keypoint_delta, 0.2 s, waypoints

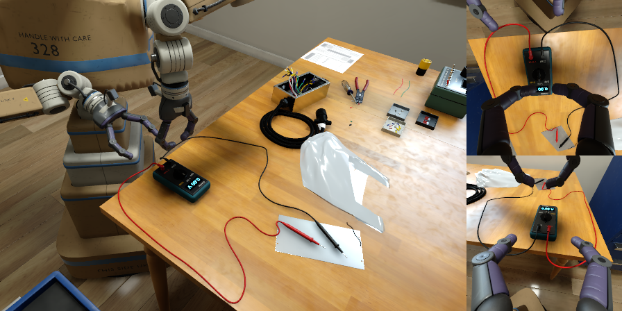R -205 565 651, 79 44 -43, -47 0 -88, 92, tips 0 -55 146, 0 54 147. L -101 525 610, 0 100 0, 60 0 80, 22, tips 0 20 131, 0 -19 131. Camera 647, 5 67 74, 100 -7 0

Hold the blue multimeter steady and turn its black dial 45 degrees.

done
